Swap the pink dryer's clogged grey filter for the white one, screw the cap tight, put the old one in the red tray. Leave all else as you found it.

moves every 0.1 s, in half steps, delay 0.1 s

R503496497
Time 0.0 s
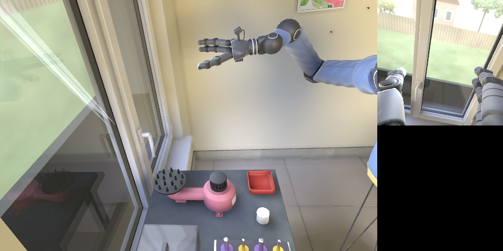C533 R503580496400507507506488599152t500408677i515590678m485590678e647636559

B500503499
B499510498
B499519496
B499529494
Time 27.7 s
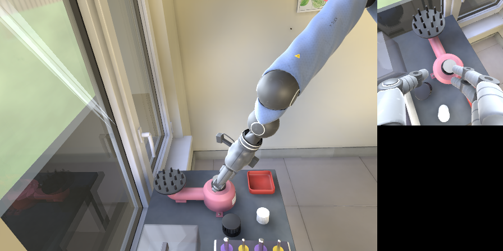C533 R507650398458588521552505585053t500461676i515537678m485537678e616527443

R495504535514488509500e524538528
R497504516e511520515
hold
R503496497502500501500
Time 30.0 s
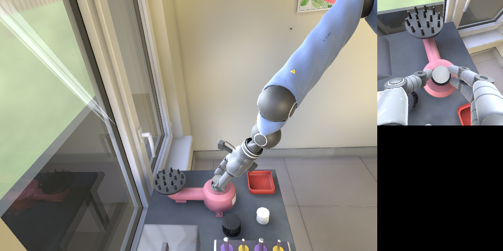C533 R506660405451584525545500589036t500472677i515527678m485534678e618535448

R501490498t500504498i500496498m500494499
R501480498t500508497i500493497m500492498
R503466497
R508456499t500508498i500491498m500495499e523498506
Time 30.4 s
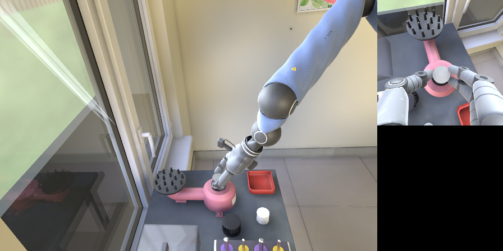C533 R506657405451584524545500589032t500473676i515527678m485529677e618534448

R535466511500504500500t500508498e544510519
R566490524500508500500e562528531
R585520532500514500500i500491498e565546538
R590542533501516498500t500508498e555558538
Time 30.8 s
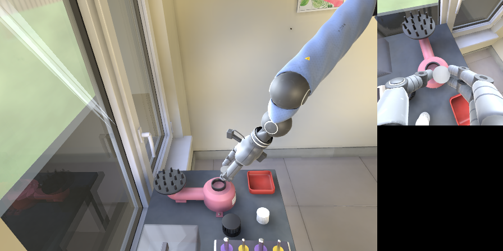C533 R515653408452584526549501587031t500474676i515527678m485528677e628535451

R591554532501518498500e551560535
R587552530501518498500
R579544527501514498500
R567530522503510500500
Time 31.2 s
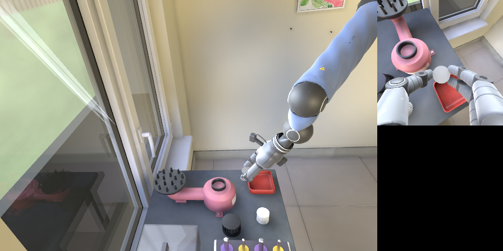C533 R534664416456584532559500581031t500474676i515527678m485528677e640547458

R548516517
R531506510
R515500504501502498500
hold
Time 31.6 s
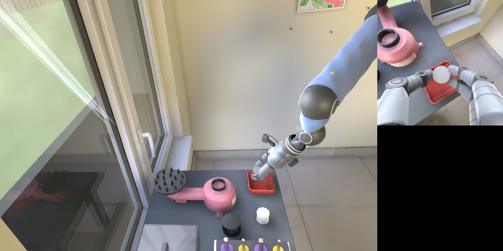C533 R543668419457584533561500579031t500474676i515527678m485528677e650558463

hold
hold
hold
R501506496
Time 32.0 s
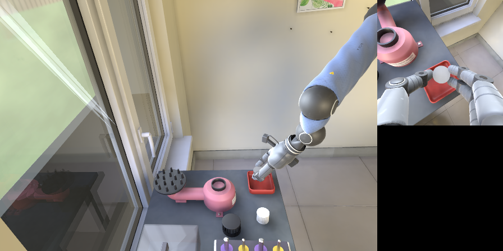C533 R543668419457584534562500579031t500474676i515527678m485528677e649557463

R499516494
R498526496
R500532497
R500528497
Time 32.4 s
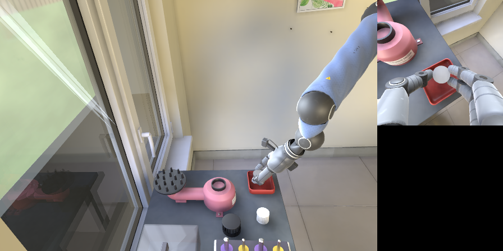C533 R543673419457584534562500578031t500474676i515527678m485528677e647556462

R501516498t500506498i500493498
R500504497499500502500t500502500i500498500m500499500
R503500497t500499500i500501500m500501500
R503500497t500497500i500502500m500502500
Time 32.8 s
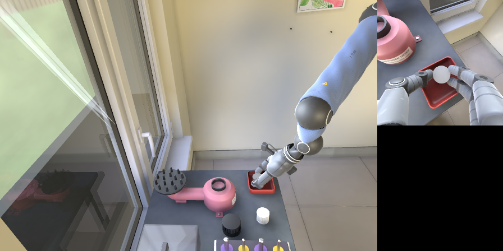C533 R543676419457584534562500578032t500473676i515528678m485528677e646558462

Rt500497500i500503500m500504500
hold
hold
Rt500499500
hold
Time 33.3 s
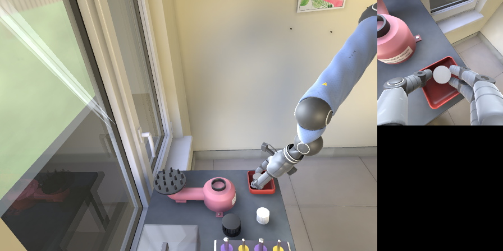C533 R543677419457584534562500578038t500470676i515530678m485532677e646558462

hold
R501488498
R501476498t500498500i500501500e517514504
R503458497m500499501e523508504
R501444493t500494500i500504500m500503501e520496501
